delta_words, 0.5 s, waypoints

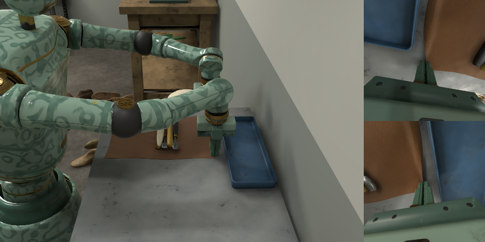R 103 691 898, 1 100 -1, 100 -1 1, 2. L 99 691 1115, 0 100 -1, -100 0 0, 3. Base. Camera 704, 0 54 84, 100 0 0

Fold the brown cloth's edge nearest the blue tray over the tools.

R left 4 down 4 tipaway 0 close 2 L left 4 down 4 away 1 tipaway 0 open 3 B500500500
